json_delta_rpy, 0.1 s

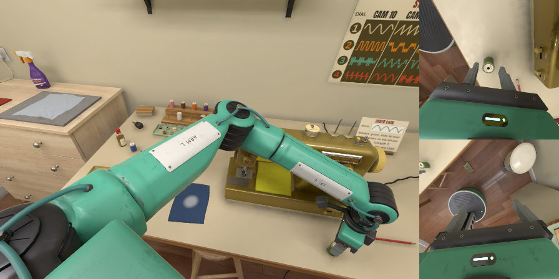R 403 -415 318, 0 0 -100, 0 -100 0, 110. L 554 -100 56, 0 0 -100, 100 -8 0, 48. Base. Head 36 39. Camera 124 48 662, 63 46 -63, 59 -81 0

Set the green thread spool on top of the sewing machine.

{"left": {"position": {"x": 0.4, "y": 0.1, "z": -8.4}}}
